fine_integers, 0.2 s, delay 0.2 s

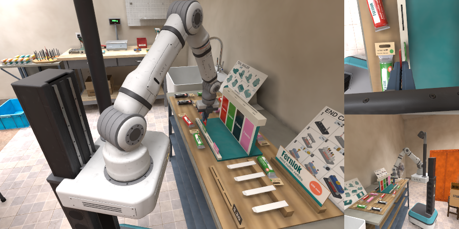R 309 482 936, -7 19 -98, 94 35 0, 2. Base. Camera 289 -429 1491, -15 85 -51, 98 18 -1
30888,48247,93635,-16904,-24445,-1716,187,0,0,0

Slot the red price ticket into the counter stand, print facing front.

28360,57517,91993,-16887,-24407,-1781,0,-8,1,-2
